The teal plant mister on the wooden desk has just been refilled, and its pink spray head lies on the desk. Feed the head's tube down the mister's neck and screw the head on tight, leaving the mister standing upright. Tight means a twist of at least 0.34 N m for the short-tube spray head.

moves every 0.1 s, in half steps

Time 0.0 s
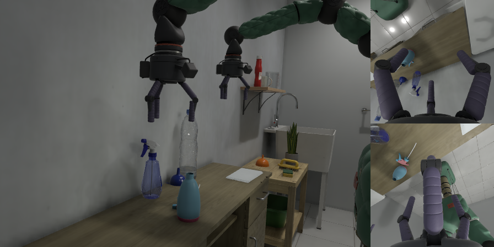C505 R545502521500600500550500587102e628418503 L491515407500600500450500413102e567421377

R503498500500500500493 L503496500
R500504497498500501500
R495516494497498502487
R486536488494496502500
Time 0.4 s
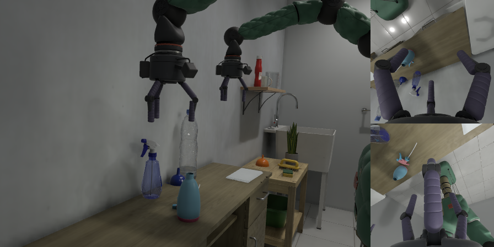C505 R544503520500600499550501587089e628418503 L491515407500600500450500413102e567421377

R477560480491494505490
R465584471486492505500
R455604464483490508492
R448614459480490510500
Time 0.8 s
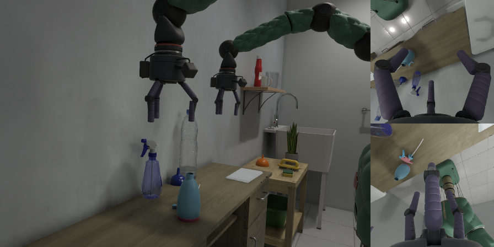C505 R538517516497600491545509589075e622424504 L491515407500600500450500413102e567421377

R449622456480488510493
R449622456480488510500
R449622456480488510493
R446622456477488510500
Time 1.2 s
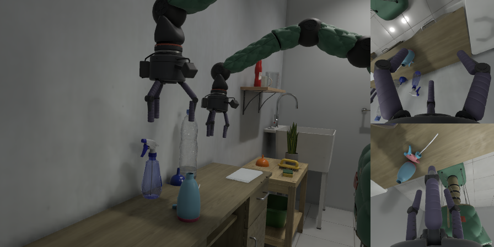C505 R529538509493598480539521590062e612438506 L491515407500600500450500413102e567421377

R446624456479488512493
R446624456479488512500
R447624458480490510500
R451614459480490510500
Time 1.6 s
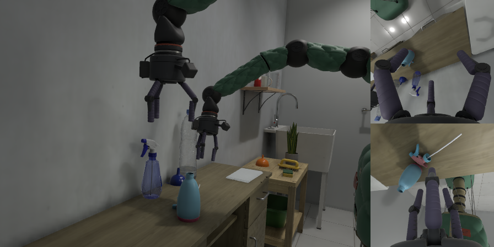C505 R519559501490594468531534589055e602456505 L491515407500600500450500413102e567421377

R453604463482490509500
R464582470486492508500
R473560478491494507500
R485534487494498505500
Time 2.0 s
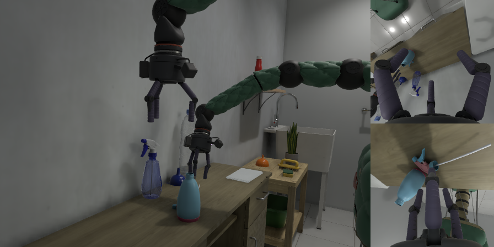C505 R513573497489591460526542587055e596476503 L491515407500600500450500413102e567421377

R494514495
hold
hold
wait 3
R506494501
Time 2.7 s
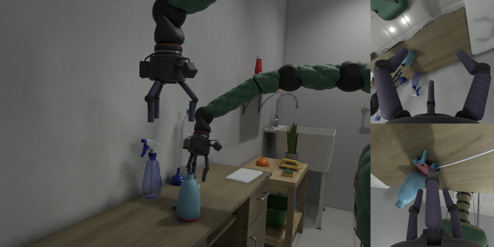C505 R512574496488590459526543587055e596479502 L491515407500600500450500413102e567421377

R507494499
hold
hold
hold
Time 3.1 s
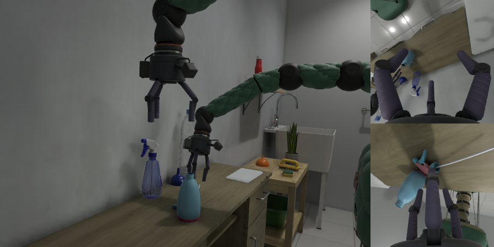C505 R512574496488590459526543587055e596478502 L491515407500600500450500413102e567421377

R501510494498500501500
R499526486
R496550475
R493566468498500501500
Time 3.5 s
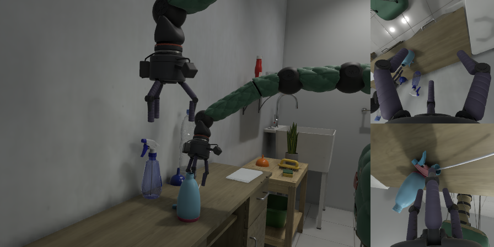C505 R511579494488590458525543586055e595482501 L491515407500600500450500413102e567421377

R492572463
R493568465
R495552474
R499534483
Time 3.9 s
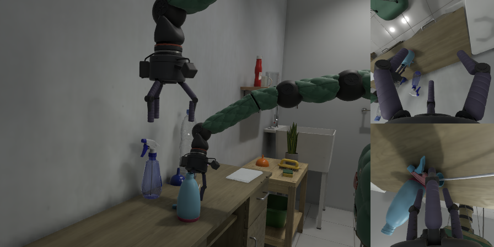C505 R510590488488590458525544586055e594494496 L491515407500600500450500413102e567421377

hold
R503504498
hold
R504496499500500503463
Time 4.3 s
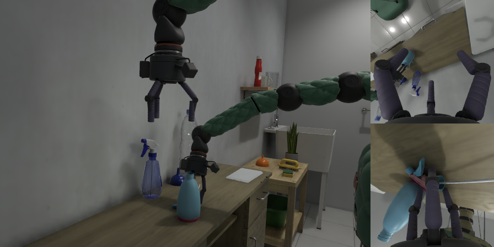C505 R509592488488590458525544586055e594497495 L491515407500600500450500413102e567421377

hold
hold
R506496501500500500500
hold
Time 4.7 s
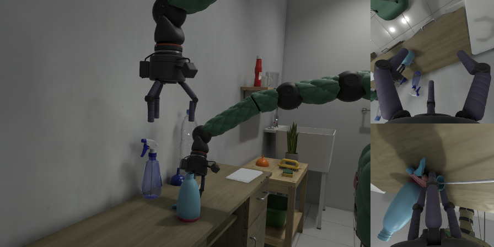C505 R509592488487590458525544586037e594496496 L491515407500600500450500413102e567421377

hold
hold
hold
hold
hold
hold
R504496499
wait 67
R506488501 L506494508500494497494
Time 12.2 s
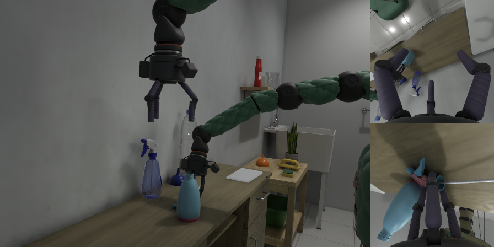C505 R509592488487590458525544586037e594496496 L491515407500600500450500413102e567421377

R504480502 L508492517501486494488
R505462504 L510490530503472488500
R505446504498500501500 L515488542504458482482
R506426501494502505500 L518484557505444474500
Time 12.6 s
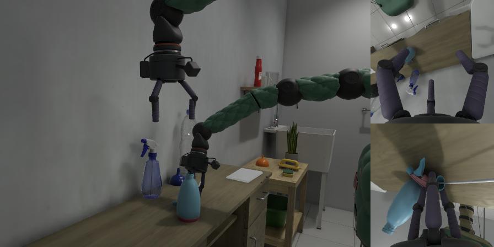C505 R510587488487590458525544586037e594491497 L492514411506600501462504408093e565422379

R504412495487504510500 L521482567507436470484
R505398486479508519500 L523478573507430467500
R504390476470512526500 L523478576507428467494
R507382470463516534500 L523478576507428467500
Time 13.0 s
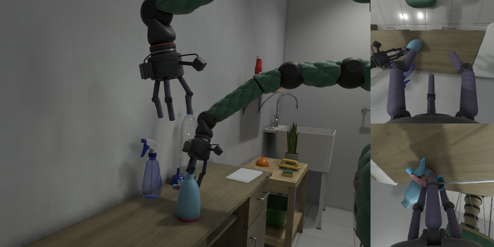C505 R510573486477584451524554581037e597474502 L495511422521597510500510401072e561427384

R507378464458518537500 L523478576507428467493
R506376462457520539500 L520478575507428467500
R506374462455520540500 L520478575507428467494
R506374462453520541500 L519478577509428465500
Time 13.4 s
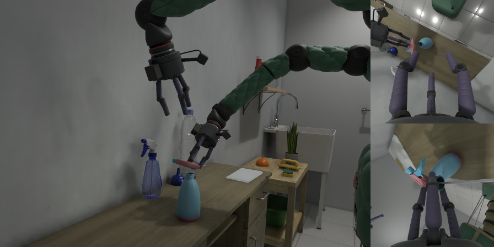C505 R510553480455564437518575564037e605458508 L498508435532591524542509410060e558431387

R506374462455518543500e533452520 L519478577509428465494
R506374462455518543500 L519478577509428465500
R505376464455520543500 L519478577507428467500
R504384469457518539500 L518480569507434470500
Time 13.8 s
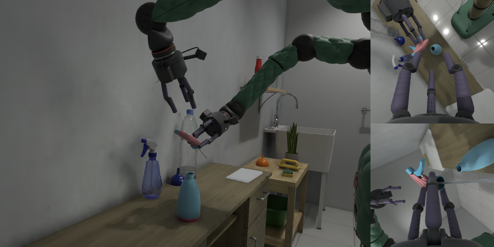C505 R511533474437535431504591542037e611449510 L501505447536583542576500435054e558432388

R505396474461516535500 L515480562506440472500
R504418479471512528500 L513484546504454479500
R503442485480508520500 L508488534503468485500
R503466490487504513500 L506492518502482493500
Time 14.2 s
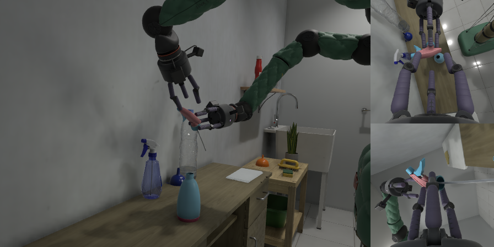C505 R511519470427511432491596525037e614446509 L503503456533578554591490459054e560429388

hold
hold
hold
hold
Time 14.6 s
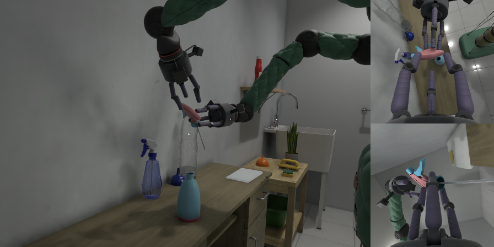C505 R511517469427507432489597522037e614447509 L503502457532577556592489463054e560429387

hold
hold
L507494502
hold
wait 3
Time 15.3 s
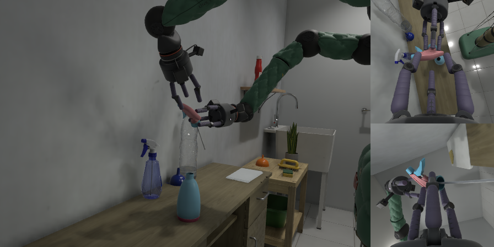C505 R511517469427507432489597522037e614447509 L503502457532577556592489462054e560428387

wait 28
L506498501
L509510508
L513522517
L519538531
L523546536
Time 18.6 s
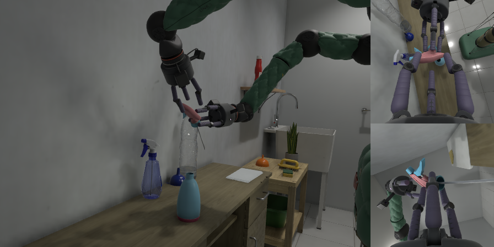C505 R511517469427507432489597522037e614447509 L505505459532577556592489462054e560429388

L522542531
L517528522
L510514513
hold
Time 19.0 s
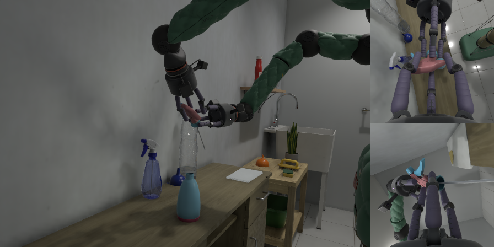C505 R511517469427507432489597522037e614447509 L507512463532577556592489462054e559431390

hold
L503496500500500500460
L503496500500500500460
L503496500500500500460
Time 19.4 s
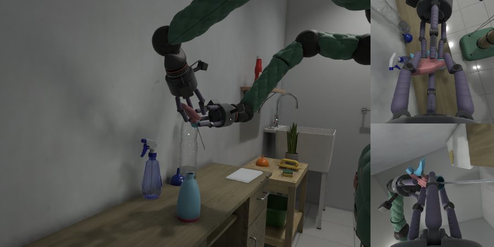C505 R511517469427507432489597522037e614447509 L507512464532577556592489462051e559431391

hold
L503496500500500500464
hold
hold
hold
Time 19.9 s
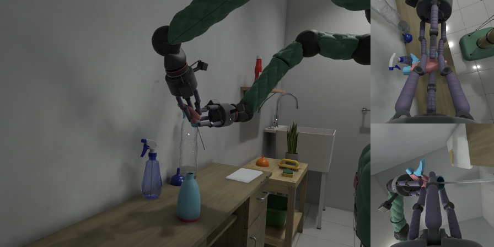C505 R511517469427507432489597522037e614446509 L507512464532577555592489462026e559431391

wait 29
R503496500500502500518
hold
hold
hold
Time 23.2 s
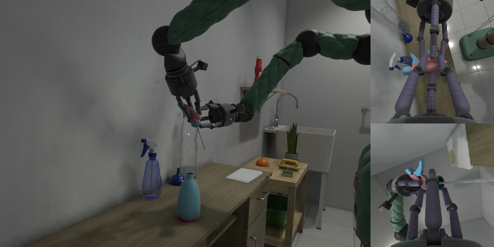C505 R511517469427507433489597522055e614446509 L507512464532577556592489462026e559431391

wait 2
R503496500501500502488
R509496505
R517496512500500500507
R532496528500500500500
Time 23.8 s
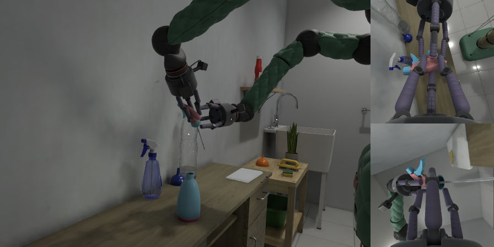C505 R512517470426507433489597523054e614446510 L507512464532577556592489462026e559431391

R549496543500500500515
R554508550501496502500 L503496500497498502500
R550530545502494503529 L504496502494498505500
R533562530505488504500 L504496502485494507500
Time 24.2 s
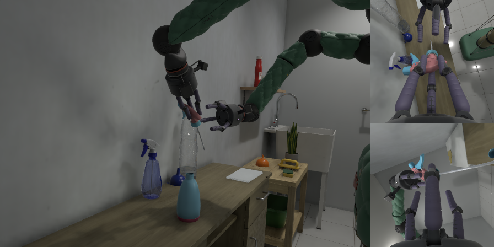C505 R519519477427507432488597523077e619446515 L507512464531578555592489463026e560430391

R514592515508486504507 L504498502475492510500
R501616504509482505500 L504498502467488513500
R495626496509482505508 L505498504461486515500
R495630496511482507500 L505496504459486516500
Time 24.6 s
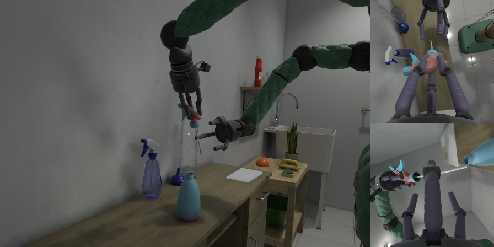C505 R520536479434509426483595526090e614461518 L507512464523587543595490470026e563427393

R495630494511482507508 L507496502459486516500
R494630495511482507500 L506496501459486516500
R492630493511482504505 L504496502459484516500
R492628493511482504500 L504494502459484516500
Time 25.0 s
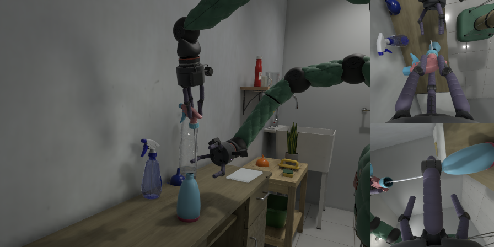C505 R519558478442510419476593529102e608482517 L508512464512597523598493480026e566424399

R494624495511482504500 L504496502461486515500
R496606495509486505500 L504496502465488514500
R496580495508490504500 L503496500473490511500
R499548496505494504500 L503494500483494508500
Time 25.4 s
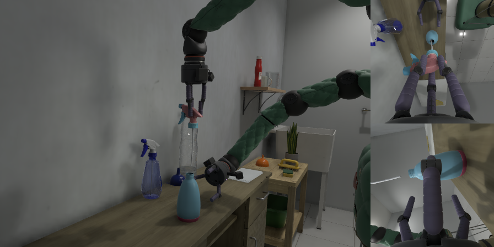C505 R518577477449513415471590531102e606504513 L508512465503600504599498489026e568424405

R500522497
hold
hold
hold
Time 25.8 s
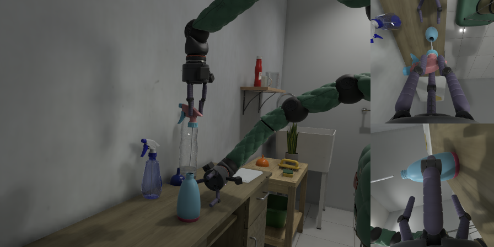C505 R517580477450514414470590532102e606508511 L508512465501600501599499490026e569424406

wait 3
R502496499
hold
hold
R500496497
R496498488
R489500476
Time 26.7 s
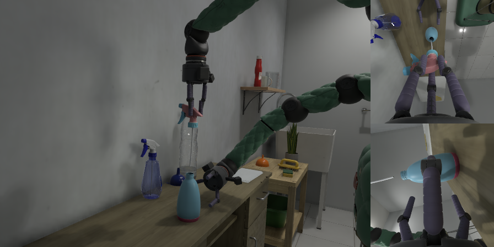C505 R517580476450514414470590532102e606508511 L508512465501600501599499490026e569424406

R481502459
R472504448
R472504444
R475506448
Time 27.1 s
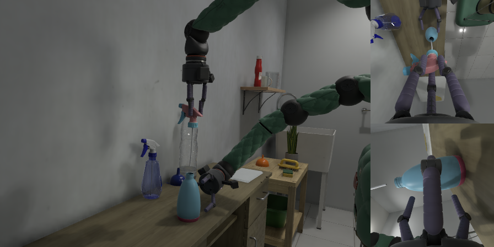C505 R512582468451514414470590532102e603511506 L508512465501600501599499490026e569424406

R481502462
R489500473
hold
hold
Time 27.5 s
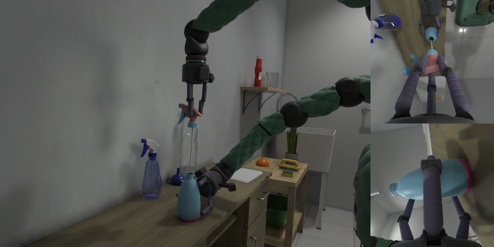C505 R510582464450514414470590532102e602512502 L508512465501600501599499490026e569424406

hold
R503496500500500500475
hold
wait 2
R503496498
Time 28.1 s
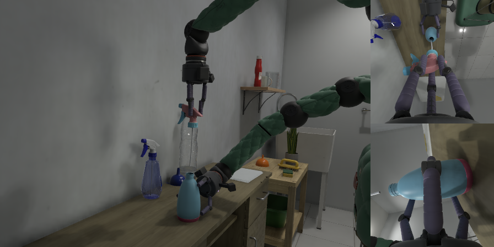C505 R510582464450514414470590532093e602512502 L508512465501600501599499490026e569424406

hold
hold
hold
hold
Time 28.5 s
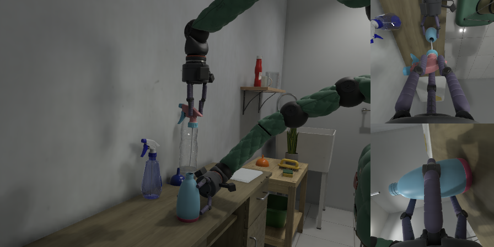C505 R510582464450514414470590532091e602512502 L508512465501600501599499490026e569424406

R503496500
hold
hold
R503496500500500500500 L503502498500498500500
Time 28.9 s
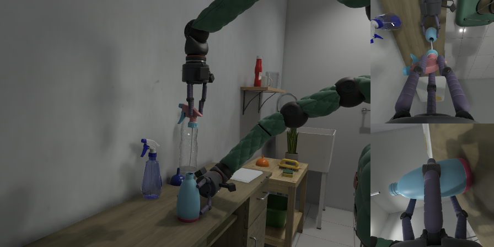C505 R510582464451514414470590532091e602513502 L508512465501600501599499490026e569424406

L502510496500496500500
L501522494500494500500
L501532494500492500500
L501542494
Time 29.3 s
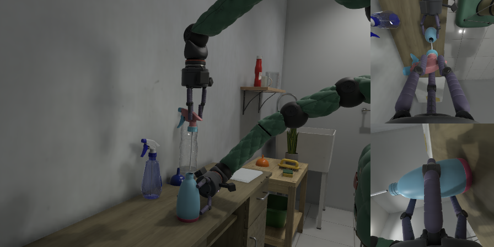C505 R510582464451514414470590532091e602513502 L508516464501600501600499493026e568425406

L502550496
L499560498502498499500
L496572498503498498500
L494582499502498496500
